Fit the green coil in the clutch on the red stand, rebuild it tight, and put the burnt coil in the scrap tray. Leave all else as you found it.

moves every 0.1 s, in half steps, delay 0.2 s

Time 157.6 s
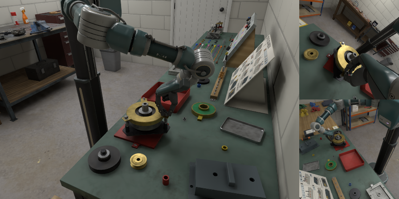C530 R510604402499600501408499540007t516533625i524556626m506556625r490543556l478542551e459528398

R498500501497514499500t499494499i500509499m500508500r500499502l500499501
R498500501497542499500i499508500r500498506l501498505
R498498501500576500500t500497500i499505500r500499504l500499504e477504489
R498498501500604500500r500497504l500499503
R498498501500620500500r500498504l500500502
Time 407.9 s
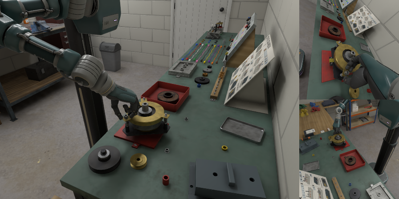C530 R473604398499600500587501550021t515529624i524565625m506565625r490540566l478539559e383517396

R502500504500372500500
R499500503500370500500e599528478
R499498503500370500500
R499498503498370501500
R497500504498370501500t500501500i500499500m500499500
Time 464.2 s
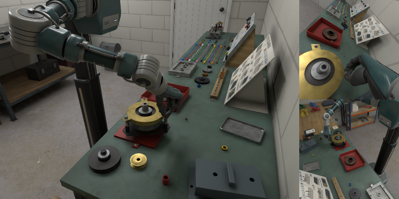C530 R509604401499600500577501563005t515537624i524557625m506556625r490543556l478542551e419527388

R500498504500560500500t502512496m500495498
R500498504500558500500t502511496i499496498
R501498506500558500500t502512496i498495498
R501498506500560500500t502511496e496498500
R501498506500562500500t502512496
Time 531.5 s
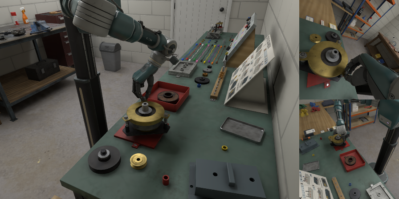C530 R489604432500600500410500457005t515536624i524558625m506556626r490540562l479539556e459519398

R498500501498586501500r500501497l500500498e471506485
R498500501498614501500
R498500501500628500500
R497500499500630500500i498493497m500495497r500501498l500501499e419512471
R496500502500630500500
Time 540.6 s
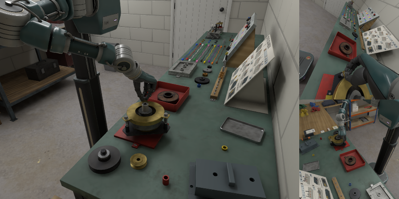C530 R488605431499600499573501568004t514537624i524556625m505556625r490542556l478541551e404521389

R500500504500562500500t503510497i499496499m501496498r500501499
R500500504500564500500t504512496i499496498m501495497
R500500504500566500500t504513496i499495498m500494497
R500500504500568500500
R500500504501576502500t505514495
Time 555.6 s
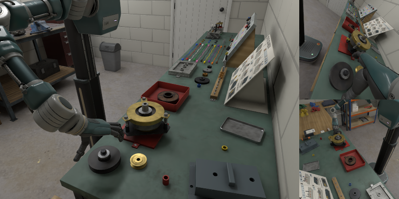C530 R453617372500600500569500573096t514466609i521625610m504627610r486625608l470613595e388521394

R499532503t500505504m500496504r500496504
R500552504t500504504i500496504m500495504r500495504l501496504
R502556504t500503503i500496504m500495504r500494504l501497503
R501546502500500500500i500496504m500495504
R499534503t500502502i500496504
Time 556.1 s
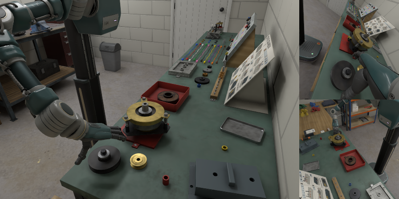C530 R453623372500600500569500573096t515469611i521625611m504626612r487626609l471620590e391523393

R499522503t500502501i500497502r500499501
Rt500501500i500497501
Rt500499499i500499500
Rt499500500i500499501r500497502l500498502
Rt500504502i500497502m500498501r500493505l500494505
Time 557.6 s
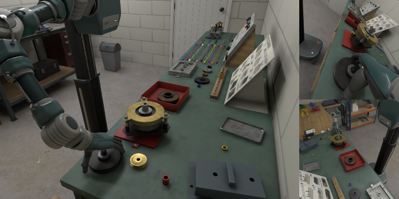C530 R454631372500600500568500573096t515482620i521616618m504613622r487609621l471605602e395528392

Rt500505502l501497502
Rt500507502r500501500
Rl500499501
Rt500502501l500496502
Rm500499500r500499500l500496502
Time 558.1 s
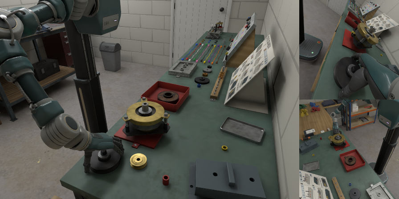C530 R453631372500600500569500573096t515489623i521617618m504615621r487611619l473600605e395528392

Rr500499500l500497501
Rt500502500l500496502
Rl500495502
Rl500495502
Rt500499500
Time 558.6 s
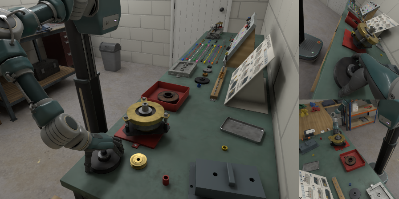C530 R453631372500600500569500573096t515491624i521617618m504615621r487611619l473594608e395528392

Rl500496501
Rl500495501
Rt500501500l500495501
Rl500494500
Rl500494500
hold
Rt500505501l500493501
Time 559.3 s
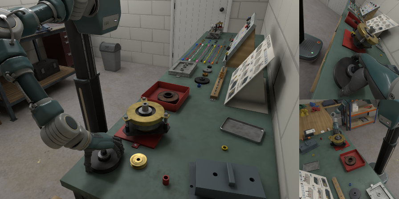C530 R453631372500600500568500573096t515491624i521617618m504615621r487611619l473587609e395528392

Rt500508501l500492501
Rt500504501i500498501l499513496
Rt500508502i500496502m500498501l500523491
Rt500511502i500494502m500496501r500499500
R500500504t500513502i500494502m500495501r500498501
Ri500495502
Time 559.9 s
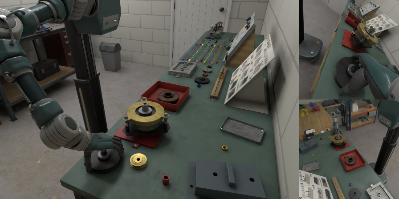C530 R453631372500600500569500573096t515494624i521616618m504615620r487611619l472601603e395528392

Rr501498501
Rr501497501
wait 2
Rt500516502i500494502m500494501
Rt500528502i499489504m500491502r501496501
Rt501538500i499484505m500488503r501494502
Rt501539499
Ri499484505
Rm501488502
Rt500537499
R500498504
R500496504
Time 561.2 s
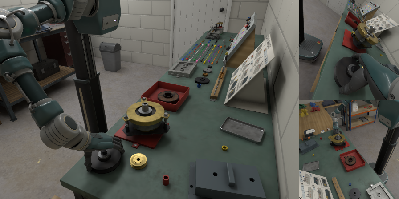C530 R453631372500600500569500573096t515497625i521614619m504614621r487610620l472607600e395528392

R500492504
R500482504
R499468503
R499456503
R499446503
R501450502
R501460502
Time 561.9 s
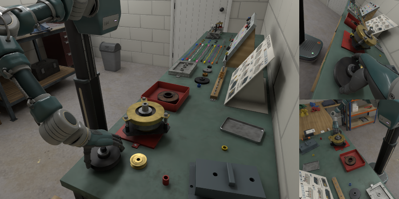C530 R453627372499600500569500573096t515497625i521614619m504614621r487610620l472607600e393525393

R499480503
hold
hold
R501476506
R504456509500498500500
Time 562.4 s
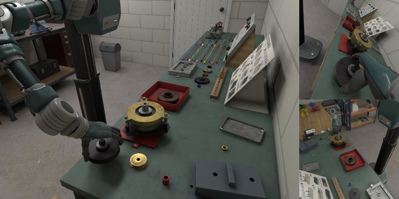C530 R453620372499600500569500573096t515497625i521614619m504614621r487610620l472607600e390522394

R512430516500496500500
R521420525500492500500
R531416536500488500500t499536499m501487502
R540422545500486500500
R545434551501486502500
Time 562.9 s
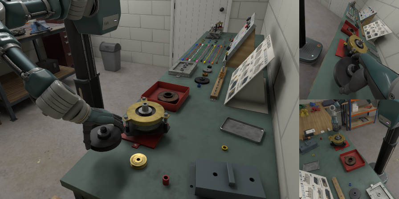C530 R456607375499600500566501575096t515497625i521614619m504614621r487610620l472607600e386519395

R549446554501486502500
R556464559500484500500
R561476566500484500500
R564488571500486500500
R565492573500486500500
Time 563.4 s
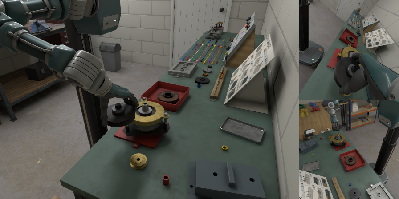C530 R469595388498600500555501583096t515497625i521614619m504614621r487610620l472607600e387519394

R565494573500486500500e554518483
R564494571500486500500
R553494559499488498500
R536496547500490500500
R519494524t498536499i498484505m502486503r502494502
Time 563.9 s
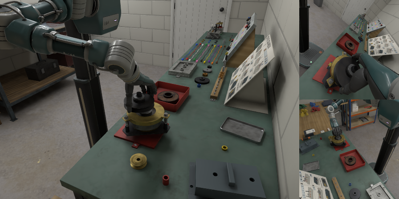C530 R485594405497600499545502589096t515497625i521614619m504614621r487610620l472607600e400524390

R506494513
hold
hold
Rt500536499r501495501
R499496503
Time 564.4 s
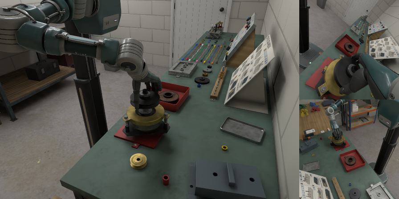C530 R489594409497600499542502591096t514497625i521614619m505615621r487611620l472607600e405526390

R499500503
R498506501m501486503r501492502
R499510503
R499512503
R497512504
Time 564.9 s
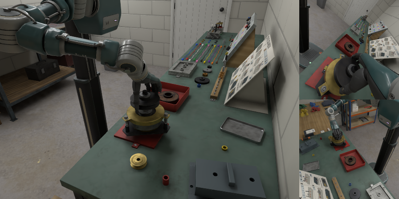C530 R489595409497600499542502591096t514497625i521614619m505615621r487611620l472607600e405526390

R497512504
R499516503t501536499
R499518503
R499518503
R497516504
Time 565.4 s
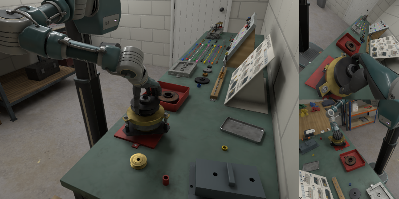C530 R489600409497600499542502591096t515497625i521615619m504615621r487610620l472607600e406527390

R499508503
hold
hold
hold
R497498504t500518502i499492503m500493502r501497501
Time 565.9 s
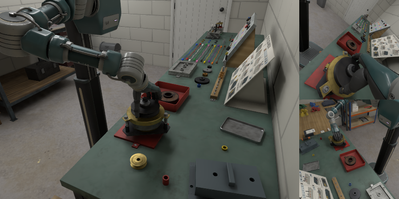C530 R489603409497600499542502591096t515497625i521615619m504615621r487610620l472607600e407528390

Rt501500500i500500501m500500501r500500501
Rt500499500i500501499m500501499r500501499l500501499
Rt500499500i500501498m500501498r500501499l500502499
Rt499499501i500502498m500502498r500502498l500503498
Rt500499500i500503498m500503498r500503498l500503498
Rt500489496i500509493m500508494r500508494l500507494
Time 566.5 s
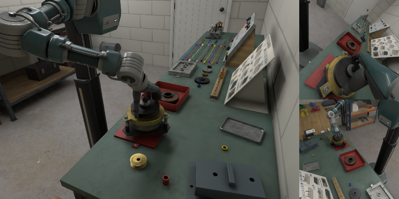C530 R489603409497600499542502591096t515494624i521616618m504616620r487612619l472608599e406528390

Rt500481492i500511491m500510492r501509494l499509492
Rt502481491m500506495r501507495l499506495
Ri500503498m500501499r501502499l500502498
Rt498496497i500498502m500497502
Rt498499499i500496504m500496503
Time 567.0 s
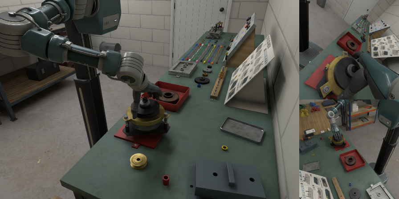C530 R489603409497600499542502591096t516477618i521627608m504626612r487621612l471618591e406528390

Rt499500499i500496504m500496503
Ri500496504
Ri500496503
hold
hold
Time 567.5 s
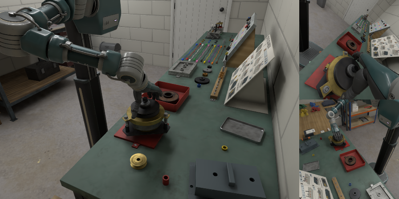C530 R489603409497600499542502591096t515473614i521624613m504621616r488621613l472618591e406528390

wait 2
R499498503
R499494503
R499488503
R499480503
R499470503
R499472503
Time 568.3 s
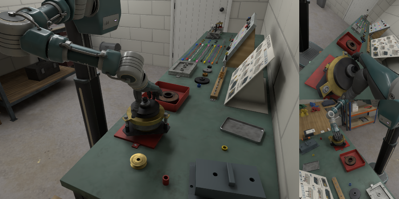C530 R489603409497600499542502591096t515473614i521621614m504621616r488621613l472618591e406528390

R499482503
hold
hold
hold
R499458503
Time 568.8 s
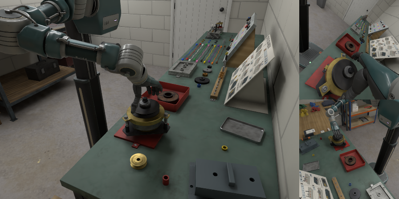C530 R489598409497600499542502591096t515473614i521621614m504621616r488621613l472618591e405527390

R499422503
R499430503
hold
hold
R501500502
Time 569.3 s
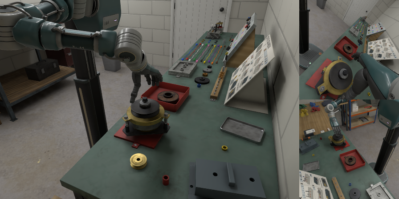C530 R489587409497600499542502591096t515473614i521621614m504621616r488621613l472618591e403524390

hold
Ri500499501l500500501
Rt500503503i501496504m500498502r499492503l500499502
Rt501508506i502490507m501493505r499457503l501479513
Rt500512507i502487508m502489507r501426479l504443510
Rt500512506i501489506m502488507r503433455l507426482
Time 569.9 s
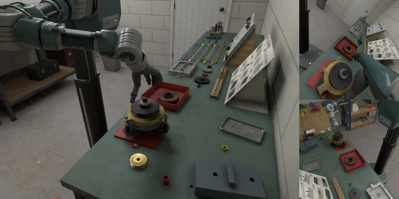C530 R489587409497600499542502591096t515475616i522619617m504620617r487616615l472617593e403525390

Rr502465457l506446456
Rr501492474l503478461
Rr501499493l500498480
Rr500500498l500501495
R500496504500490500500r500500498l500501497
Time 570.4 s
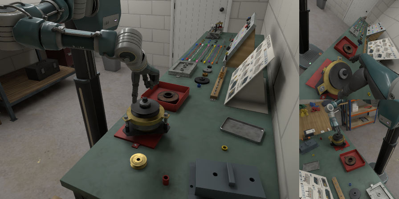C530 R489587409497600499542502591096t515488623i523606624m506607625r490540570l478538564e403525390

R500490504500472500500
R500484504500446500500r500500498l501500499e546504493
R499480503500422500500r500500498
R502482504500408500500
R503488505502404499500
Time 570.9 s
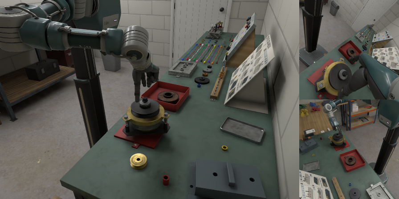C530 R489585409498600499518502598096t515488623i523606624m506607625r490540568l479539560e408525389

R501498506502402499500
R501504506500400500500e576510505
R502510508500400500500
R504510507500402500500e563488507
R504512507501402502500e563464507
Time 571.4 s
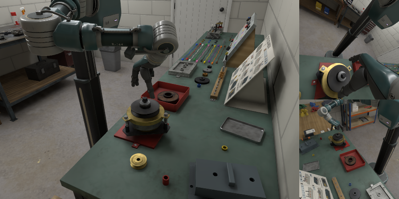C530 R490584409500600499438501579096t515488623i523606624m506606625r490540566l479539559e427528389

R504510507498402501500e562446508
R504510507498412501500t500505501i500495501m500494500e548444508
R501506506500430500500t500511501i500489501m500489500e534456506
R500504504501456502500t500511501i500488501m500488500
R499502503500480500500t499513500i500488500m500488500
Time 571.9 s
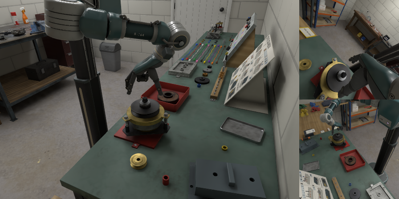C530 R491587410500600499400500510096t516491624i523602625m506603625r490540566l479539559e441520391

Rt499512500i500489500m500488500
R499498503500500500500t500512500i500489500m500488500
Rt500513500i501489500m500488500
Rt500511500i501489500m500488500
Rt500510500i500488500m500488500
